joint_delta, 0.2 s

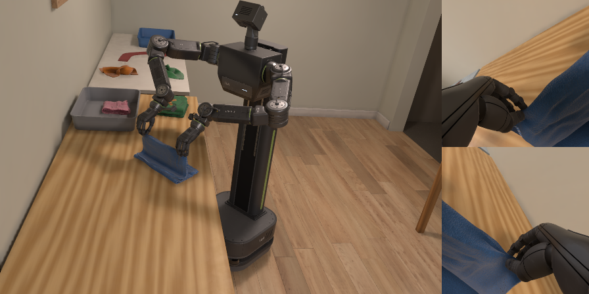R joints 101 31 -125 100 -139 51 -83, 600 -115 127, 13 1 -99, 99 0 13, 2, tips 15 37 102, 20 52 106, 3 51 105, -11 44 102, -23 46 92. L joints 75 38 -90 101 33 -67 75, 598 121 127, 14 0 -99, -99 0 -14, 0, tips 15 -39 102, 24 -47 105, 3 -49 105, -10 -43 102, -23 -44 92. Torso joints 738. Base. Camera 1693 1222 964, -69 -56 -46, -67 74 10

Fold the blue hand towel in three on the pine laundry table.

R512479504444557475447498t501522488i497482493m501492496r500501500l500500500 L518481513445540517458500t501478488i493514493m501508496r500499500l500500500
